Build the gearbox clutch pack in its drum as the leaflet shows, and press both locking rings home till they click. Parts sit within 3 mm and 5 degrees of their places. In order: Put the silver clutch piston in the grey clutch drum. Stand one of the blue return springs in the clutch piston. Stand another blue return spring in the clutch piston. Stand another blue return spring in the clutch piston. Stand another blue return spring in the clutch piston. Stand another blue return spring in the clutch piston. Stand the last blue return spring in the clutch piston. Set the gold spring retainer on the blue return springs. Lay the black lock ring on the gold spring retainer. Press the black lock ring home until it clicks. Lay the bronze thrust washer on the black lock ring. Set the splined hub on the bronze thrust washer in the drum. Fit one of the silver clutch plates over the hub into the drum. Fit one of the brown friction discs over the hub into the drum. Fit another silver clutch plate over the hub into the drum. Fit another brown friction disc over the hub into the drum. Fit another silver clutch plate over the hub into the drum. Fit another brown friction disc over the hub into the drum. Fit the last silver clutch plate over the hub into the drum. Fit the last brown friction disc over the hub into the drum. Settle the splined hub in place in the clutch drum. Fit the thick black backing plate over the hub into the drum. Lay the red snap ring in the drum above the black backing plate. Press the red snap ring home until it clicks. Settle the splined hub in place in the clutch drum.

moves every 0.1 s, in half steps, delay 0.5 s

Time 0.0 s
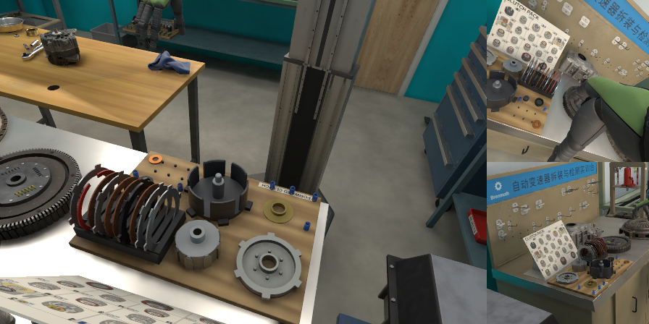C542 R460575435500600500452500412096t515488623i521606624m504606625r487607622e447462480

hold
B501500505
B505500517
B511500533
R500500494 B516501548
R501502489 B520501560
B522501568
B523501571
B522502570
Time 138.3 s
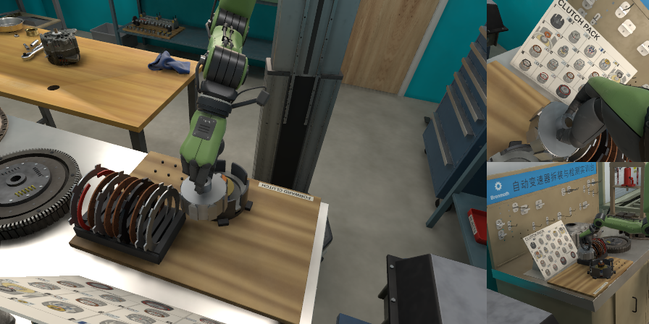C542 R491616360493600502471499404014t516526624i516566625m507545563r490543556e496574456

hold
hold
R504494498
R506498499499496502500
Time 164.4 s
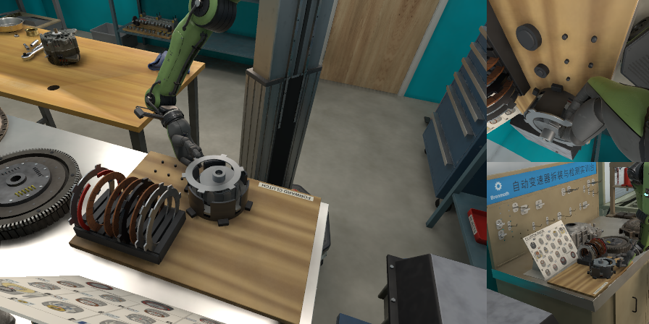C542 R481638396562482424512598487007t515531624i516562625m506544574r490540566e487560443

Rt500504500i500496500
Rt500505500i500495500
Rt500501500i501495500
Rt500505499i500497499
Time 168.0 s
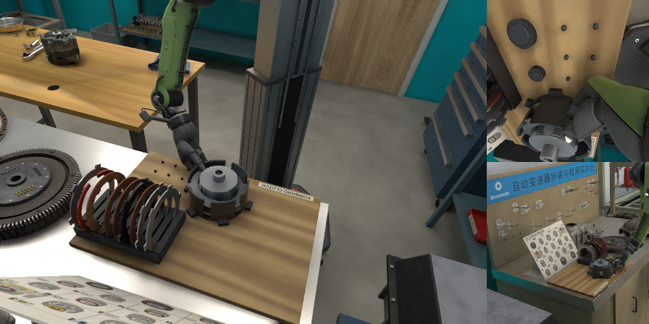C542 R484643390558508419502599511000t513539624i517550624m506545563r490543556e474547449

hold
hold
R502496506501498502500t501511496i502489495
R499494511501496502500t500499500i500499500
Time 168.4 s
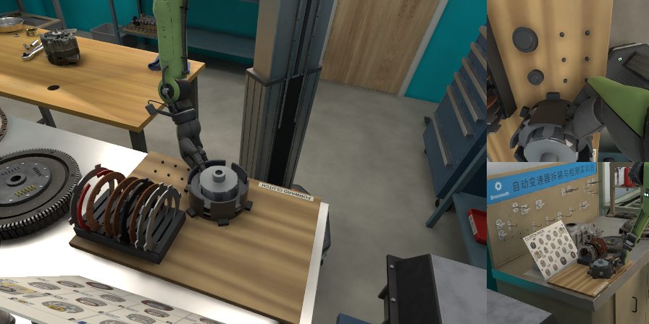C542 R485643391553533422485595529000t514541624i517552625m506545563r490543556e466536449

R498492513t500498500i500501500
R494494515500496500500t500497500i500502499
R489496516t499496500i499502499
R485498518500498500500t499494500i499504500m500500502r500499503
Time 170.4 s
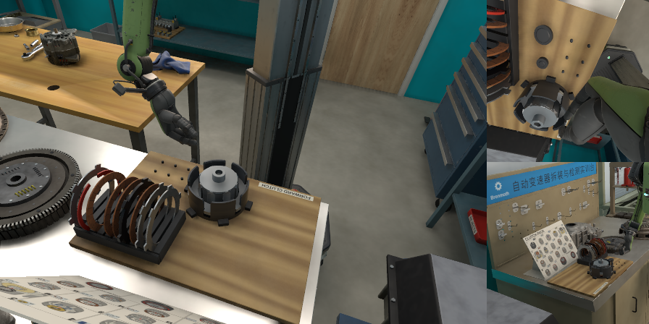C542 R478623399581513443497598519005t515532624i515561625m507543574r490540566e459524443

Rt500467501i505534501m498523542
Rt501462498i505534498m500555545
Rt501472496i506524496m500554528
Ri505512497m502540508
Rm501517500
hold
R500500500502502499500t500504501i501493501m500495500
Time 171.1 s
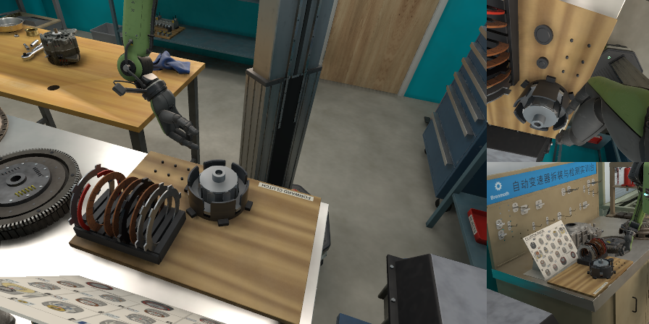C542 R478623399581513443497598519047t514509627i517588628m504554608r490540566e460524443

R493500492508512493500t500511501i500485501m500489500
R485502480518524485500t500513501i500486501m500489500
R480500473528532482500t500513500i500489500m500489500
R477498470535536480500t500512500i500489500m500488500
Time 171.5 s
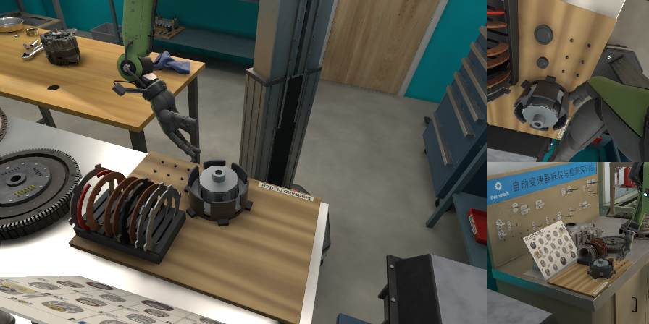C542 R478623399581513443497598519096t515488623i523606624m506605626r490540566e460524443

R475494470540536480500t500513500i500489500m500488500
R477492470540536480500t500513500i500489500m500488500
R478492472540536482500t500511500i500488500m500488500
R480492471540536482500t500510500i500488500m500488500
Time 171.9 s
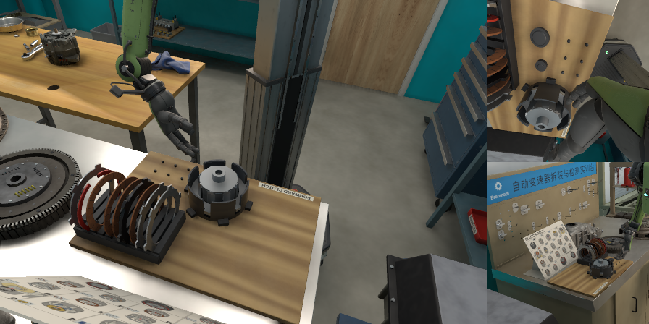C542 R476623396575514435507596528078t515500624i524591626m506594626r490540566e460525442

R480490471540536482500t500509500i500487500m500487500
R480490471540536482500t500509500i500487500m500487500
R480488471541536484500t500510500i500494500m500489500
R480488471541536484500t500511500i500495500
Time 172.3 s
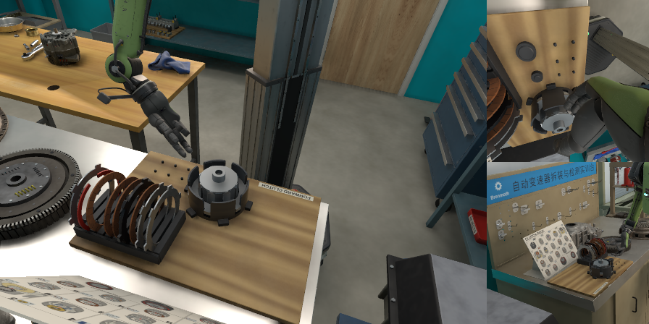C542 R470623389558525423530582549048t515515624i524577626m506579626r490540566e459523436

R480486473540536487500t500502499i500496499m500498499
R480484473540536487500t501509497i499493498m500494497r500500498
R482482472540536487500t500502499i500498499m500498499r500500501
R484482472540538489500t500511498i499496499m500495499r500500499
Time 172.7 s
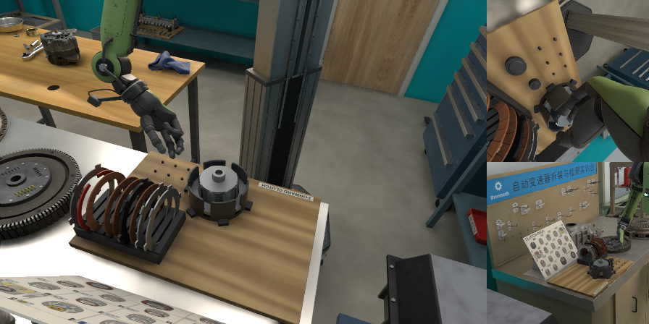C542 R465622384544540419551562559025t515525625i524563626m506565626r490540566e459521431

R484482472541538490500t501516495i499494498m500493498r500500497
R485480473539538491500t502519493i498491497m500491496r500500497
R485478473539538491500t499493503i501505502m500505502r500500502
R485476473539540491500
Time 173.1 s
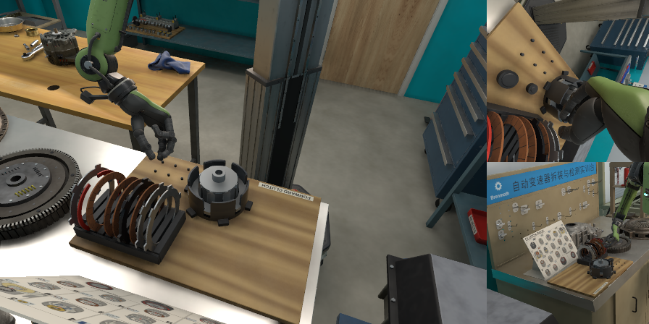C542 R460619378528560425572538558009t516533624i524557625m506558625r490540565e459518424

R487474473538540494500m500506502
R487474473538542494500i500502500
R487474475538544494500
R489472474536544494500
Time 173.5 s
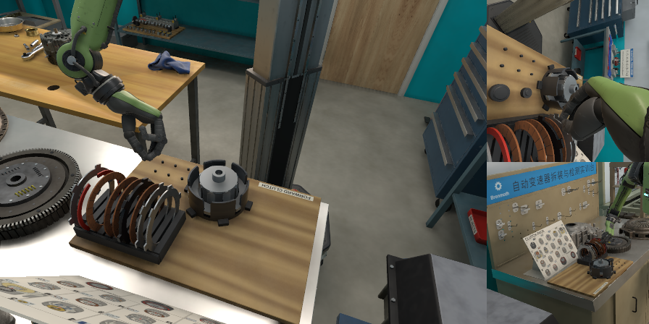C542 R456616372515579440589516543000t516545621i523553624m506551623r490540563e460515417

R490472476537544496500
R490470476535544497500
R491474480531540498500
R492478484525532498500
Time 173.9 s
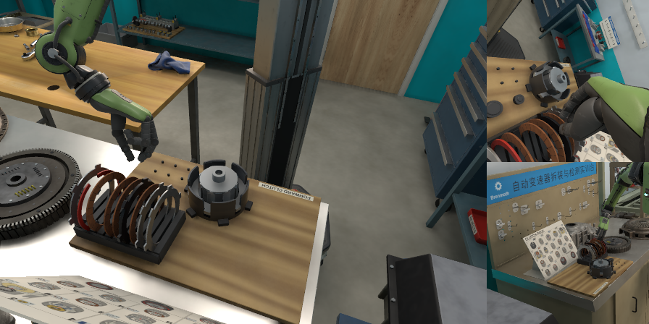C542 R453611367505592462598502518007t515536625i524558626m506558625r490540566e461512411

R495486491515518499500
hold
hold
hold
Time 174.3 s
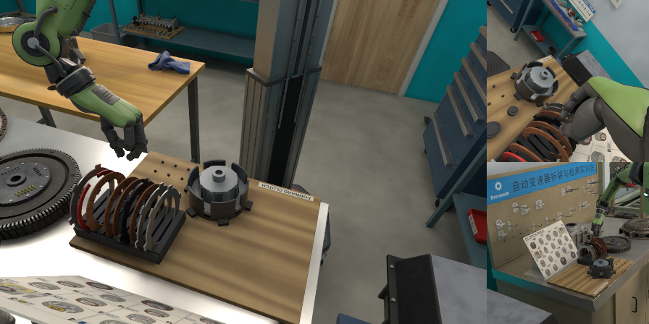C542 R450606363500599488599498485007t515536625i523558625m506558625r490540566e462510405

R501506502
R500518500e501518502
R500532500e501532502
R500538500e500538500
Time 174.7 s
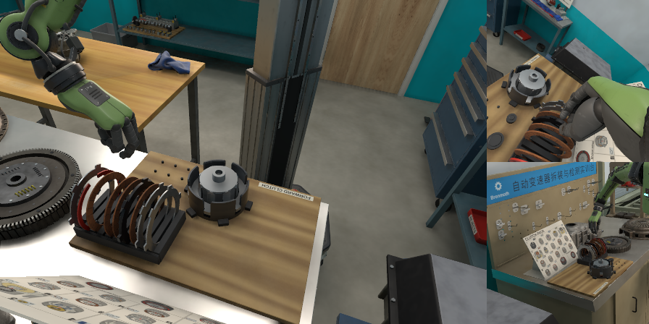C542 R449602361499600500595500470007t515536625i523558625m506558625r490540566e463508403

R500530500e500530500
R500514500
hold
hold
hold
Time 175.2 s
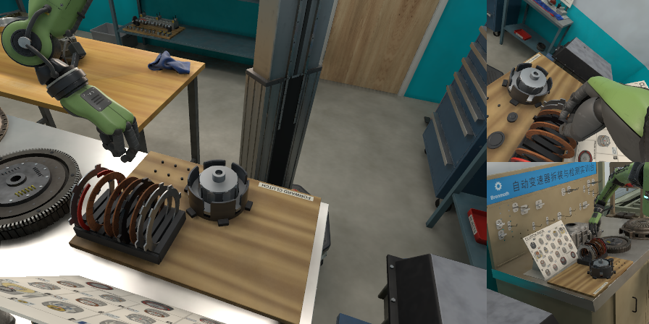C542 R449607361499600499596500470007t515536625i523558625m506558625r490540566e463514403

hold
R497510499489500499500
R494520500478500499500
R492528501470500498500
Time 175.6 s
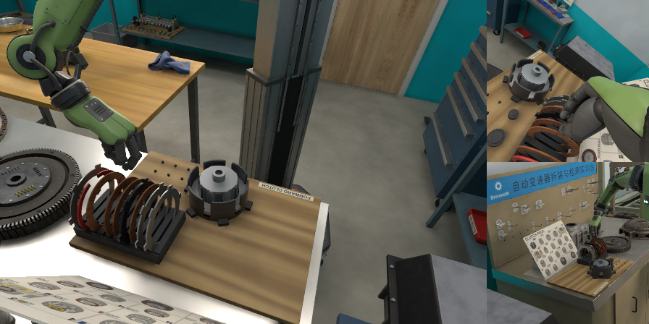C542 R449610361499600499596500470007t515536625i523558625m506558625r490540566e463516403

R494532502467498496500
R498532501468500498500
R497528499472500499500
R497522499477500501500
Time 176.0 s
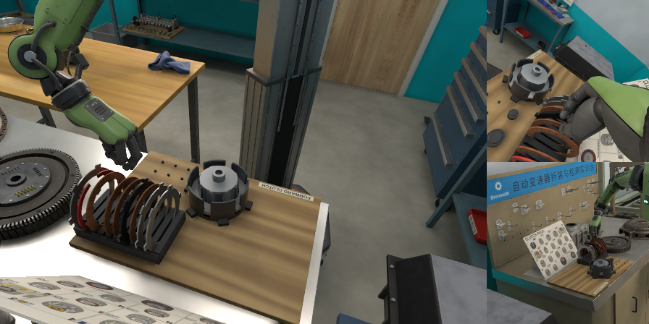C542 R449611361500600497596499471007t515536625i523558625m506558625r490540566e463517404

R496518501484500501500
R496518501486502503500
R496518501487502504500
R498512501
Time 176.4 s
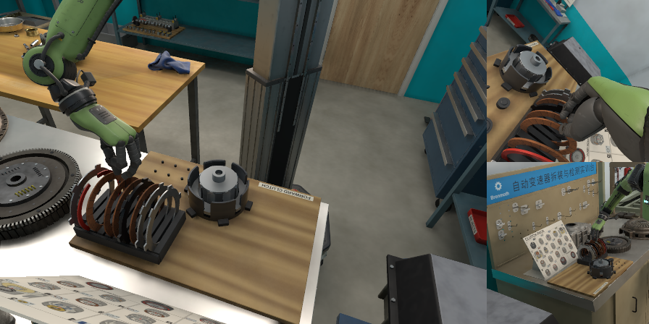C542 R447617360502597474596491472007t515536625i523558625m506558625r490540566e462526412

R500504500496500501500
hold
hold
R500500500t500505500i500496500m500497501
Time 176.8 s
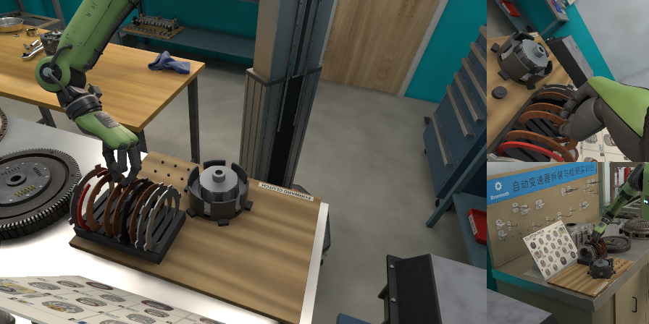C542 R447622360501592461596488473007t515536625i523558625m506558625r490540566e464532415

Rt500506500i500495500m500496501
Rt500506500i500495500m500501500
Rt501503499i500499499m500499499
Rt501506497i499497498m500497498r500500498
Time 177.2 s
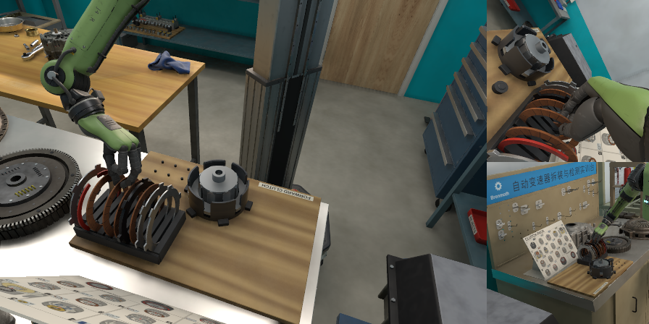C542 R446623360500590457596488473007t515536625i523558625m506557625r490540566e464534416

Rt501509496i499495498m500494498r500500497
Ri499494498
Rr500500497
Rr500500497
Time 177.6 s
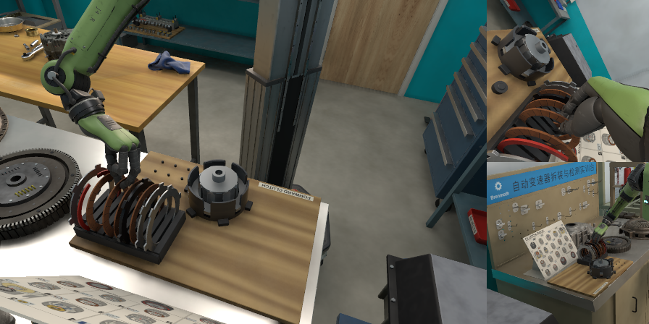C542 R446623360499590457596488473001t515540625i524556626m506556626r490540566e464534416

Rt501509497
Rr500500497
R500496500502500499500t501511496i498494498m499494497
R498486494513500502500t502518492i498490496m499491495r500501497
R496474489525502504500t502520491i497489495m499490494
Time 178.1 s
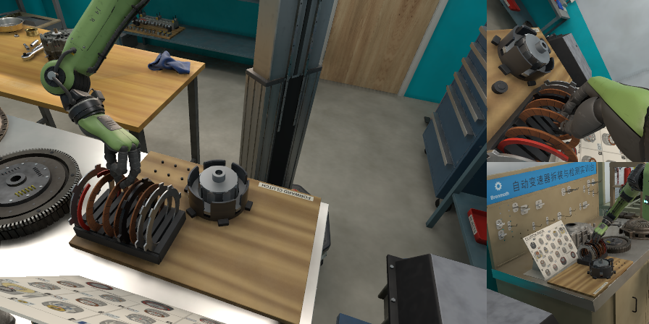C542 R446623359499590457596488473000t515541624i524555625m507555625r490540562e464534416

R502464487535502505500r500501498
R509458489539504504500m499490495r500501499
R511450488536502501500
R507442489530500494500r500501499
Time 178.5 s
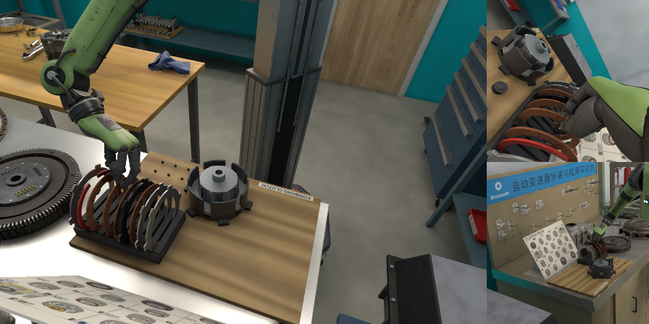C542 R446622359499592461596489473000t515542624i524555625m506555625r490540559e464532415

R502432493528500490500
R497424497528502489500
R496422501525502485500
R497422505520502485500
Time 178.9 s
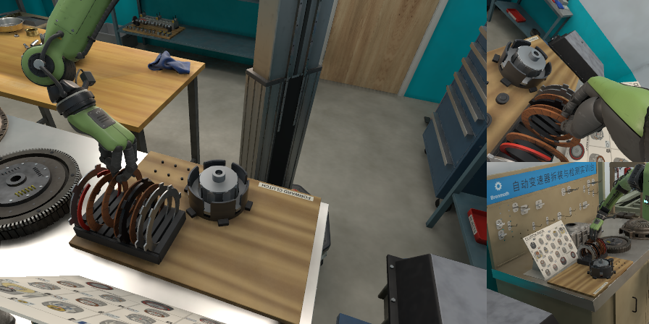C542 R447615358496598483595499469000t515542624i523555625m506555624r490542557e462522409

R498428507516500486500
R502436506515500487500
R518450504504494482500
R538464500495490472500
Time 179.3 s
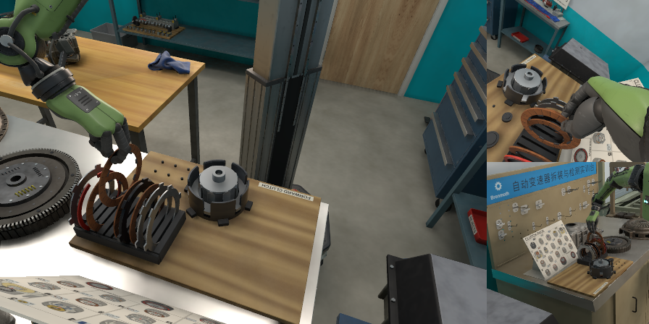C542 R447601357503600504595498469000t515542623i522555625m506555625r490542556e464515400

R554482492487490466500
R566494484480490465500
R569504485470488461500
R566512490461486465500
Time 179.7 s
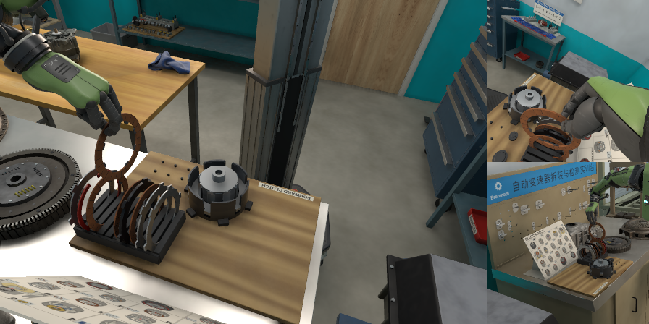C542 R447586358514598515594492468000t515542623i522555625m506555625r490542556e466513397

R561530494454486471500
R556544496449486479500
R549554501446488489500
R543554502444488496500
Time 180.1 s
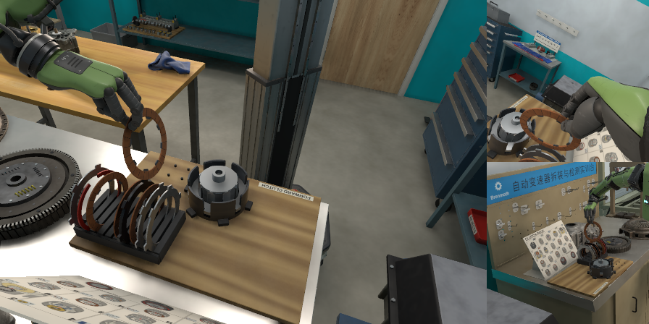C542 R460583355536593506592466479000t515542623i522555625m506555625r490542556e466515397

R532552508443490500500
R523546513442492503500
R516542516442492504500t501519492i499489496m500490496r499501500
R512540517441494507500
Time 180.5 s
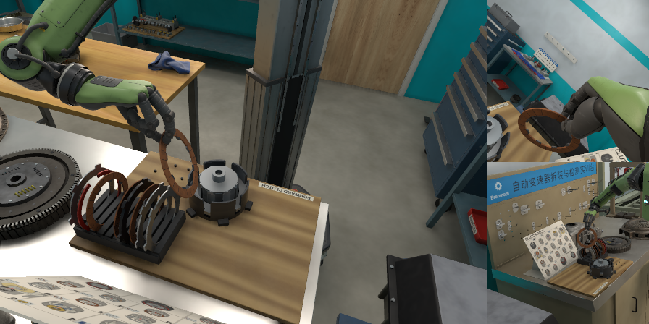C542 R473589353554582480584446504000t515542623i522555625m506555625r490542556e466524402

R510538518442494509500
R509536520442494511500
R510534522444494515500
R511534526444494517500
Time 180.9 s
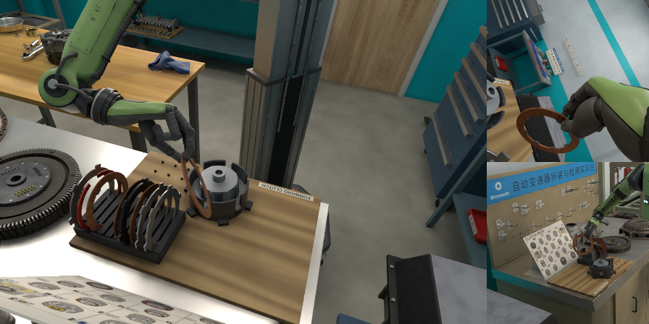C542 R480600354556567452583454532000t515542623i523555625m506555625r490542556e466530408

R511534528445494518500
R511532528446496520500
R511530526446496522500
R509528527446496522500t502519492m499489494
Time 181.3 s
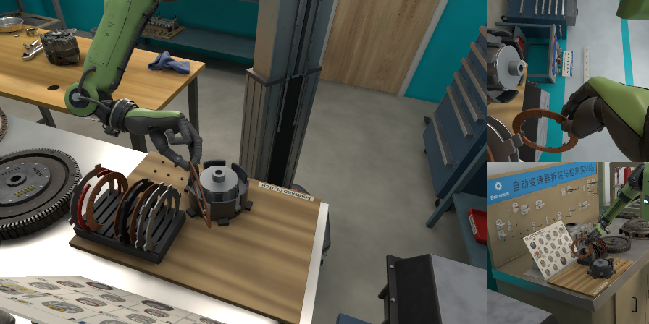C542 R482607357555545430583477550000t514542624i524554625m507555626r489543556e466536414

R509526527447496524500
R509524527448494526500
R508520529450492527500
R505518534451492529500
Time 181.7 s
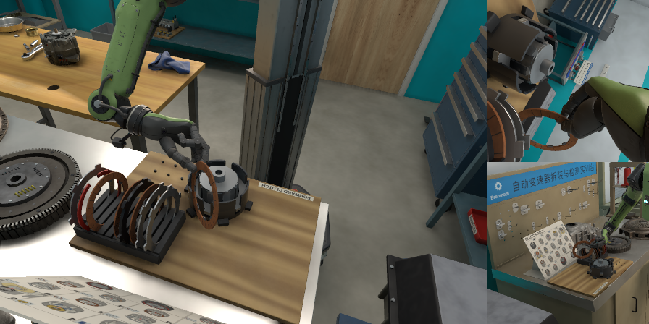C542 R485613362553522418582511556000t514542624i524554625m507555626r489543556e466540421

R501514542452488533500
R498510549455484534500
R492508553460480537500
R486508553465478541500
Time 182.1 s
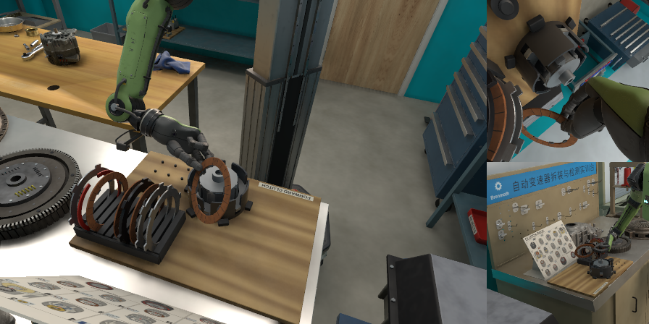C542 R487618369554497416574550546000t515542624i524554625m507555626r489543556e466544430

R479510549470478544500
R475514546470478544500
R478520541467480541500
R480524536462482538500
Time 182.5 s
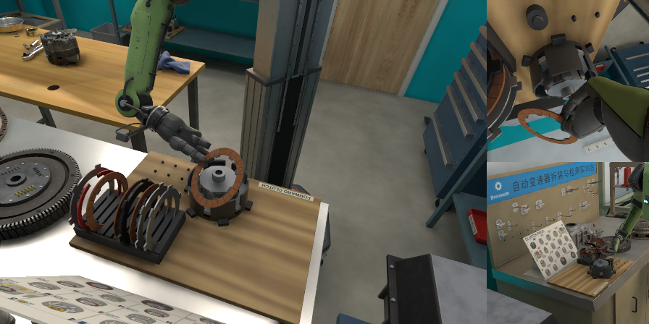C542 R486620379565485426553579531000t515542624i524554625m507555625r489543556e465542436

R486526528465486528500
R492522522471490520500
R497514511482496510500
hold
